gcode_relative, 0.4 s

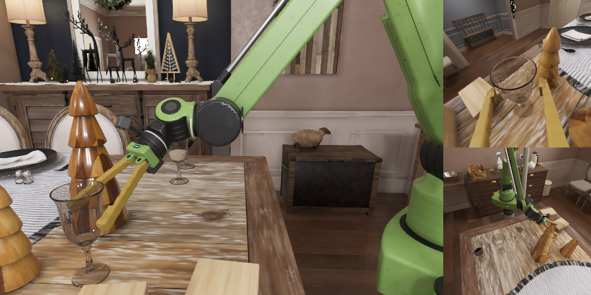R 462 647 127, -14 83 -54, 99 17 0, 96. Camera -39 771 377, 72 -64 -27, -66 -75 -1

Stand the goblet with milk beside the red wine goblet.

G91 G1 X0.5 Y3.2 Z-5.3 A0.0 B0.0 C0.0 S75.6
